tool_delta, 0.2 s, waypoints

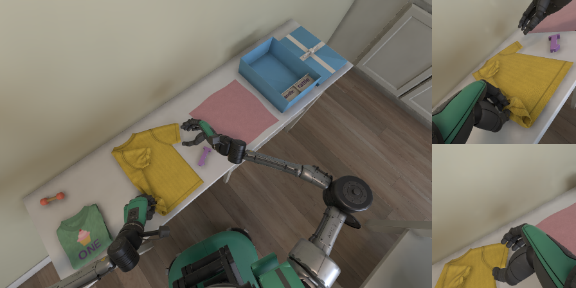R -114 682 281, -87 49 -6, -8 -1 100, 50, tips 15 14 124, 21 79 125, 4 79 125, -12 79 122, -28 81 109. L -223 732 26, 10 99 8, 31 4 -95, 1, tips 16 -42 121, 21 -58 124, 4 -59 124, -12 -57 122, -27 -59 109. Base. Camera 759, 1 94 34, 100 -1 0

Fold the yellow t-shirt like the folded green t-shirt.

R501500499500500500499t500500500i500499500m500500500r500500500l500500500 L500500502499500501499t500497499i499504499m500503500r500503500l500503500 B500500500
